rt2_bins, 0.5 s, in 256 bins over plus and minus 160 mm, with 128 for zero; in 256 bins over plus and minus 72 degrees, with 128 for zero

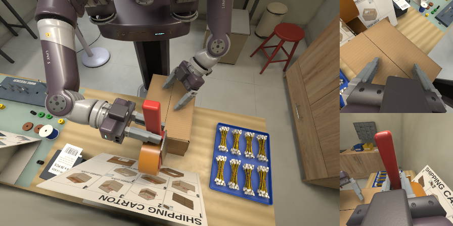R 676 69 327, 27 94 -21, 96 -25 13, 26. L 488 113 212, 24 -59 -77, -93 -37 0, 94. Base. Camera 818 96 680, -48 1 -88, 4 100 -1

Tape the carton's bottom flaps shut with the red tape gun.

0 106 139 128 128 128 127 209 128 128 128 128 128 128 0 128 128 128
